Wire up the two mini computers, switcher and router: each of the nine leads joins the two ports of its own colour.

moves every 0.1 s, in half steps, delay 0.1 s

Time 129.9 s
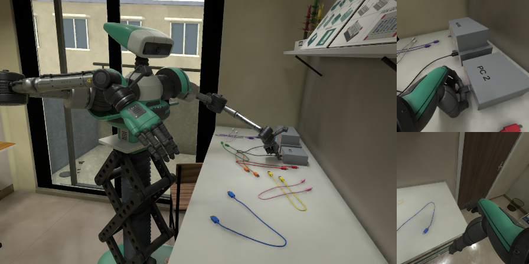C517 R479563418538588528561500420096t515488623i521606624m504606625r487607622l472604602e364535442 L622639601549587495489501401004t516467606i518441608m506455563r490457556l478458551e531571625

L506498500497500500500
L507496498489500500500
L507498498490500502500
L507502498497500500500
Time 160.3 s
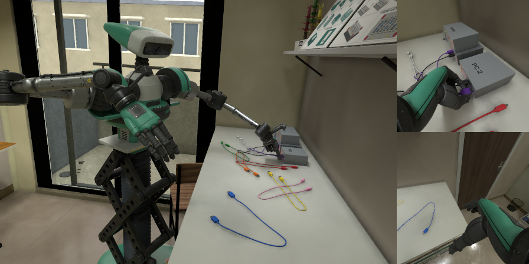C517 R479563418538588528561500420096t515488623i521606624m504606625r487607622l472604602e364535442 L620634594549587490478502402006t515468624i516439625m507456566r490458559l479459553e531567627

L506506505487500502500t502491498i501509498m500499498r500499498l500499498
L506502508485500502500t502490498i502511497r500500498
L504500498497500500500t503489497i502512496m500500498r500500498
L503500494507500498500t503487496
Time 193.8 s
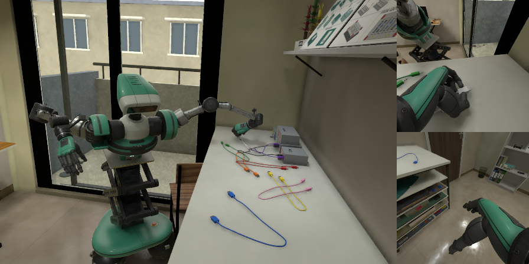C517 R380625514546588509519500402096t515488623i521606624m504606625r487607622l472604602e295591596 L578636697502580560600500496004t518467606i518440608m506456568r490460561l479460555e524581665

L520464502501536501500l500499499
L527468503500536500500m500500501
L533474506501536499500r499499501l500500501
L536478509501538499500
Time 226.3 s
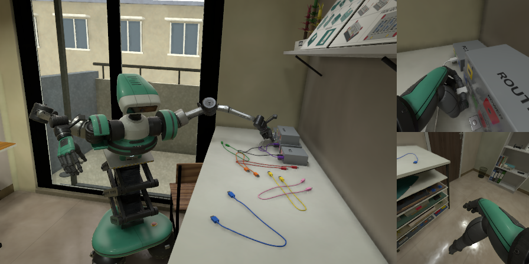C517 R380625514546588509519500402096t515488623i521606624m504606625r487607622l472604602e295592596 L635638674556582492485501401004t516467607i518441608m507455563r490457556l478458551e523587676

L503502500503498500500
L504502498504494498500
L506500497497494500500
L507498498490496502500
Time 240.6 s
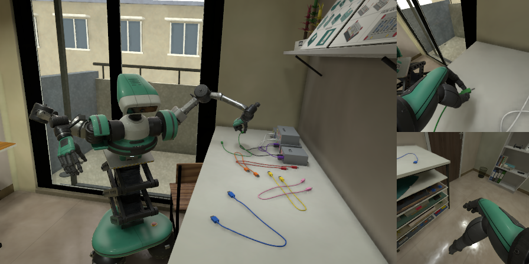C517 R380625514546588509519500402096t515488623i521606624m504606625r487607622l472604602e295592596 L580620661533588533571500429001t517465624i516442625m507456567r490459560l479460554e511565667

L550498516503538497500m500500497r500499498l500499498
L552500515501538496500m500500498r500499498
L553502516501538496500i501510497
L556502516500538497500
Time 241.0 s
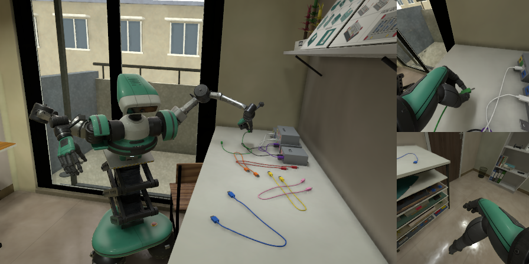C517 R380625514546588509519500402096t515488623i521606624m504606625r487607622l472604602e295592596 L591619664543587524548500412000t517464624i516443625m507456564r490457557l478458551e510565670

L560502515500536497500
L564504513500536497500
L567506513501538496500t500491497
L571510509500538494500
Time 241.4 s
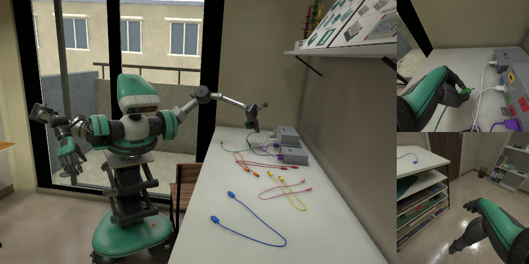C517 R380625514546588509519500402096t515488623i521606624m504606625r487607622l472604602e295592596 L604620667548587511522500402000t517464624i516442625m507456563r490457556l478458551e512568674

L572520504500536494500t500492497i502509497
L569546499500532494500i501508497
L561568496500526494500
L540562498498516496500t500490497i501510496
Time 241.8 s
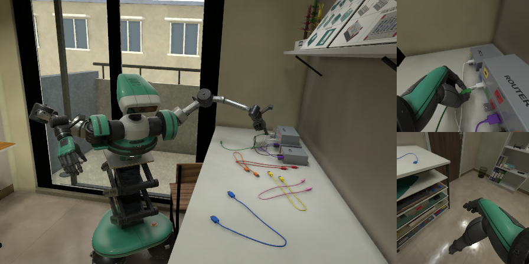C517 R380625514546588509519500402096t515488623i521606624m504606625r487607622l472604602e295592596 L620625667552585498495501400001t517465624i516443625m507456563r490457556l478458551e516574675

L517540499
L503516500t500489497
Lt500493498i501507498
Lt500496499i501504499
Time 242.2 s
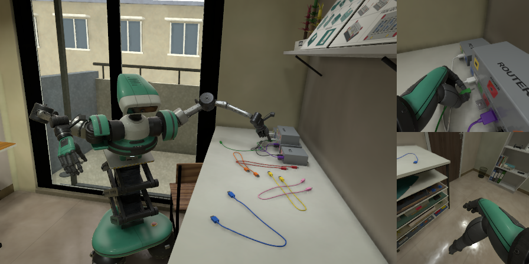C517 R380625514546588509519500402096t515488623i521606624m504606625r487607622l472604602e295592596 L625634667553585494488500401000t517465624i516443625m507456563r490457556l478458551e519579676

Lm499500502r500501501l501501501
Lr500501502l501501502
Lm500500502
L500500500
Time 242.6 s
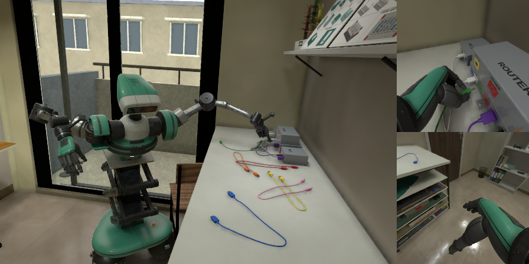C517 R380625514546588509519500402096t515488623i521606624m504606625r487607622l472604602e295592596 L625634667553585494488500401001t517465624i516442625m506456565r490458558l479459553e519579676

L504500498500502500500
L510500498499504499500
L513498498500506497500
L511498497
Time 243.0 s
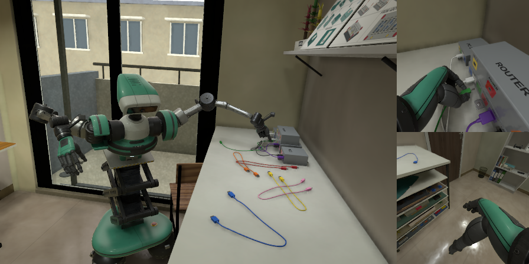C517 R380625514546588509519500402096t515488623i521606624m504606625r487607622l472604602e295592596 L626634667553584493487500401001t517465624i516442625m507456566r490458558l479459553e519579676

L510498498500502500500
L510500498
L507500498
L506500500
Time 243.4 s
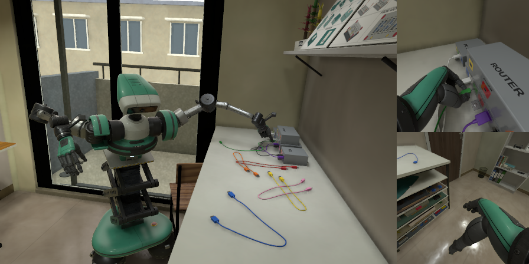C517 R380625514546588509519500402096t515488623i521606624m504606625r487607622l472604602e295592596 L629634666553584492485500401001t517465624i516442625m507456566r490458558l479459553e520580675

L506498500
hold
L503500500
hold
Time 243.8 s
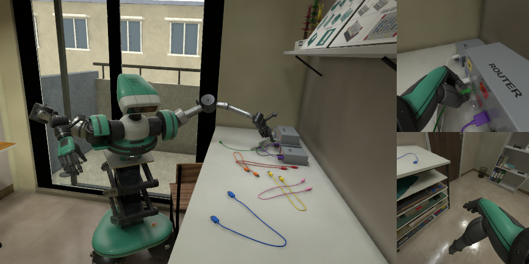C517 R380625514546588509519500402096t515488623i521606624m504606625r487607622l472604602e295592596 L630634666553584492485500401001t516465624i516442625m507456566r490458558l479459553e521581674

hold
Lt501494498i501506498m500500501
Lt501492498i501508497m499500500
L506498500t501490497i501510496m500500499r500499499l500500499
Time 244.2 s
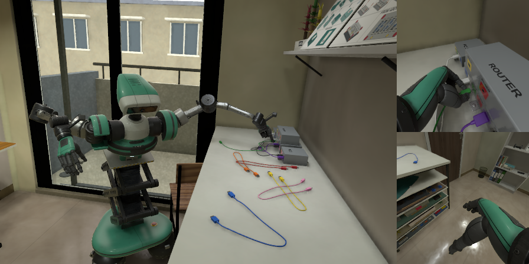C517 R380625514546588509519500402096t515488623i521606624m504606625r487607622l472604602e295592596 L630634666554584492485500401001t516465624i516442625m507456566r490458558l479459553e521581674

L508500500500498500500t502486496i502514495m500500498
L511502497500494500500t503477491i504522491
L511504494500490500500t505471487i506527486r500500499l500499499
L511504494500488500500i506528486m500500499
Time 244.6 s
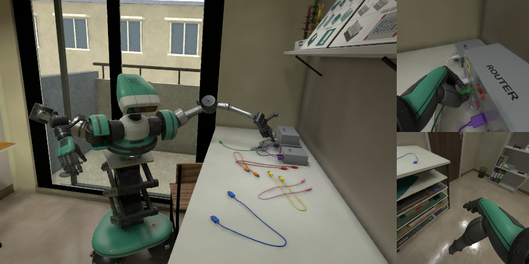C517 R380625514546588509519500402096t515488623i521606624m504606625r487607622l472604602e295592596 L631634665554584493488500401000t515464624i516443625m507456564r490457558l478459552e522582672

L511504494500486500500t505471487r500500499
L512504492500486500500
L515508492500488500500i506528485
L514510494
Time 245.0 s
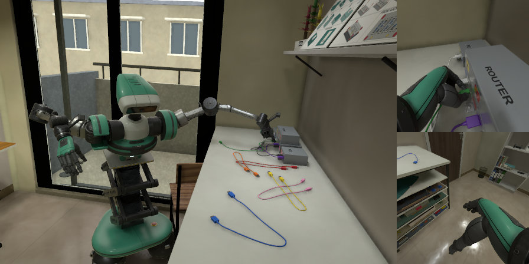C517 R379625514546588509519500402096t515488623i521606624m504606625r487607622l472604602e295592596 L632634665554584499498500400000t513463624i516443625m507456564r490457557l478458551e525585666

L513512495499498499500
L511510497t508473488m500499499r499499499
L513508498
L511508497
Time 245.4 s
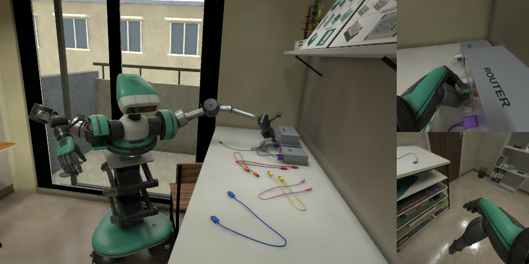C517 R379625514546588509519500402096t515488623i521606624m504606625r487607622l472604602e295592596 L633634664555584500500500400000t513462623i516443625m507455563r490457556l478458551e526586663

hold
hold
L506504500500508500500t505486495i503515494
L503502503500516500500t500499500i500501500
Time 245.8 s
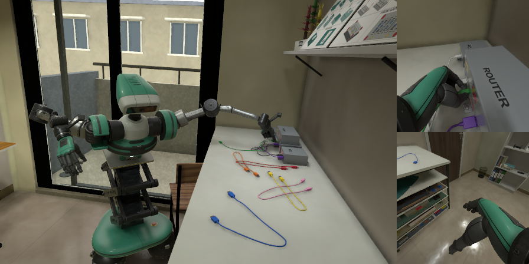C517 R379625514546588509519500402096t515488623i521606624m504606625r487607622l472604602e295592596 L633634664554584500500500400000t513462623i516442625m507454563r489456556l478458551e526586663

L503502503500518500500t500501500i500499500
L501502501499516501500t500501500i500499500
L501502501500510500500t501502500i500499500
L500500500500506500500t500502500i499498500
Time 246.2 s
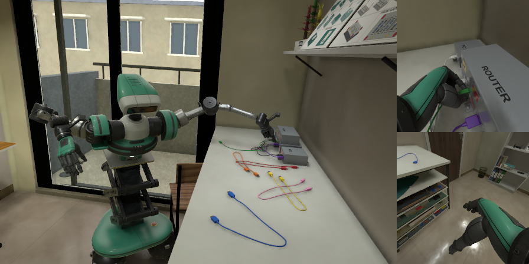C517 R380625514546588509519500402096t515488623i521606624m504606625r487607622l472604602e295592596 L633634665554584493488500401003t513465624i516440625m507455563r489456556l478458551e524584669

L496488502500504500500i499498499
L489470503i500499499
L475440504500496506500t501502500m500500502r500501502l500501501
L459422503502486510500m500501506r500502506l501502505
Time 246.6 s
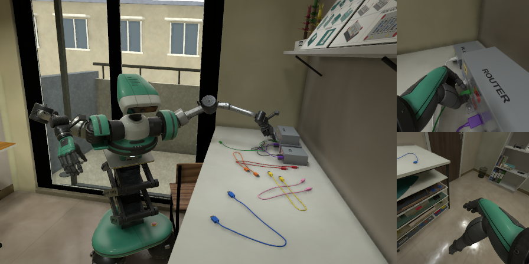C517 R380625514546588509519500402096t515488623i521606624m504606625r487607622l472604602e295592596 L632630665553584492486500401005t513466624i515438625m507455563r489457556l478458551e522582671

L441434502500474511500t502502501i500500501m500503506r500501503l500501503
L427458503499468510500t501505501i499496501m500500505r501502504l501502504
L419476502500464508500t501505500m499499504r500501504l501502503
L418484500500462506500m499499504r500501505
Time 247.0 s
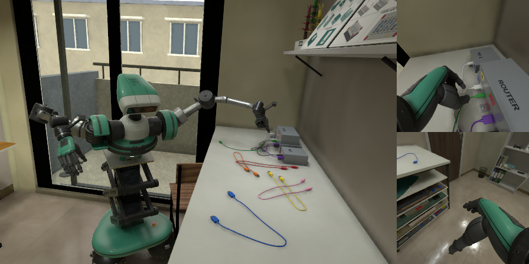C517 R380625514546588509519500402096t515488623i521606624m504606625r487607622l472604602e295592596 L618617666548588502505499400010t514470625i515435626m507456570r490459562l478461556e518574671

L419492499500462506500m500500502r500500502l500500502
L421496497500462506500m500500502r500500502
L422502496497462506500
L421506495497462506500l500499501
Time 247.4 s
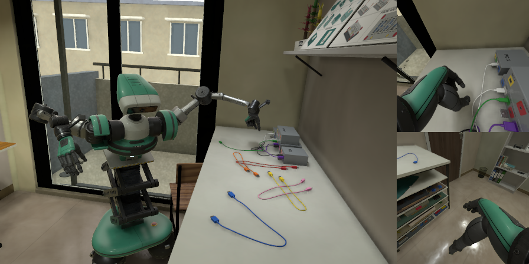C517 R380625514546588509519500402096t515488623i521606624m504606625r487607622l472604602e295592596 L601616667544589515532500405013t515473624i515433626m506456573r490460566l478462559e513568672

L419510493499462504500m500501501
L419512490499462504500
L422516490499462504500l501500500
L427516490499462504500
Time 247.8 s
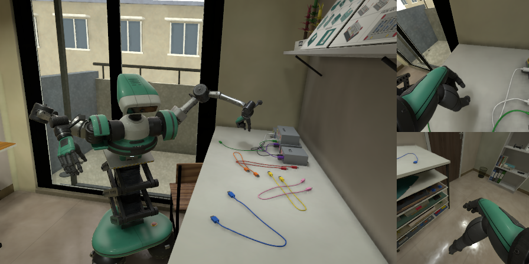C517 R380625514546588509519500402096t515488623i521606624m504606625r487607622l472604602e295592596 L583618665537590524557499418013t515473624i515433626m506457574r490460566l478461559e509565673

L436514490499460504500
L444514489500460503500
L450514489499462501500
L453512489499462501500
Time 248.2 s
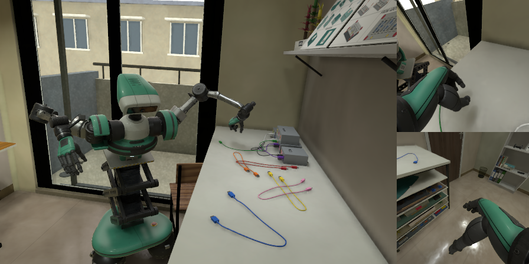C517 R380625514546588509519500402096t515488623i521606624m504606625r487607622l472604602e295592596 L570621664527590533577500437013t515473624i515433626m506457574r490460566l479461559e508564674

L456510489499462501500
L459512489500462503500
L460512490500462503500e498496496
L463510490499462501500e497494497
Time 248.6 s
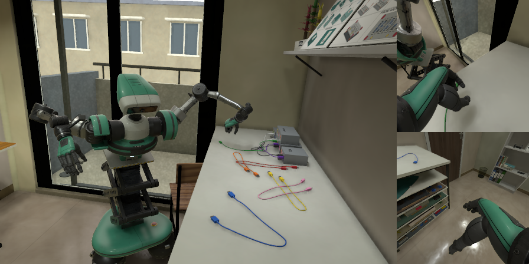C517 R380625514546588509519500402096t515488623i521606624m504606625r487607622l472604602e295592596 L560624662517590539592500461013t515473624i515433626m506457574r490460566l479461559e508564674

L466510490500464500500
L467510491500464500500
L470510491500462500500
L474510490500462500500
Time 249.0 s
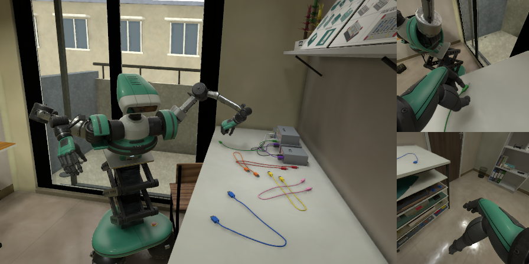C517 R380625514546588509519500402096t515488623i521606624m504606625r487607622l472604602e295592596 L552626660506590542599499488013t515473624i515433626m506457574r490460566l479461559e507563674

L477510490499464501500
L481510491500464503500
L487510491501464501500
L493510490501466501500
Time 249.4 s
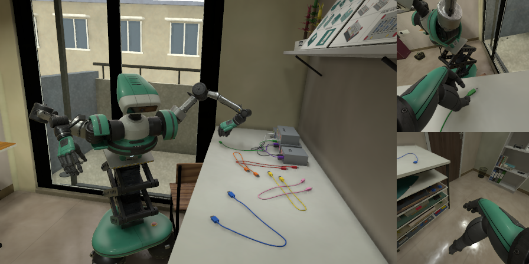C517 R380625514546588509519500402096t515488623i521606624m504606625r487607622l472604602e295592596 L547628657493590543599500515013t515473624i515433626m506457574r490460566l479461559e507563674

L495506493500478500500
hold
hold
hold
